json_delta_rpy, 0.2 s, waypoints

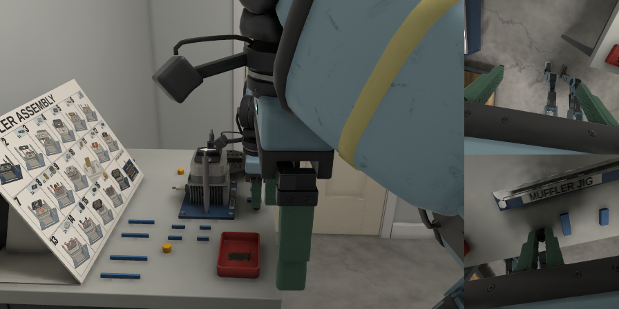R 404 -209 25, 0 0 -100, -7 -100 0, 12. L 411 287 282, 0 0 -100, 0 -100 0, 110. Base. Camera 452 575 471, 1 -92 -39, -100 -1 0

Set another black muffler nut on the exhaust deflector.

{"right": {"position": {"x": -0.1, "y": 0.0, "z": 14.0}, "rotation": {"roll": 0.0, "pitch": 0.0, "yaw": 10.9}, "grip": 0.00}, "left": {"position": {"x": -0.1, "y": 0.1, "z": 0.0}}, "base": {"forward": -0.1, "left": 0.1, "turn_left": 0.0}}
